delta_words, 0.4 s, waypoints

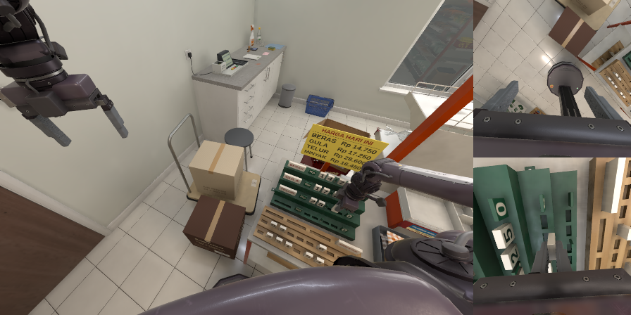R 469 696 315, -1 100 0, -46 0 -89, 11. L -322 232 275, 0 100 0, 97 0 24, 110. Base. Head -14 48. Camera 828, 0 74 67, 100 0 0

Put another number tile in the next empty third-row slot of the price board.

R left 2 down 16 away 18 tipaway 0 close 11 L right 1 down 1 B500500500 E503498
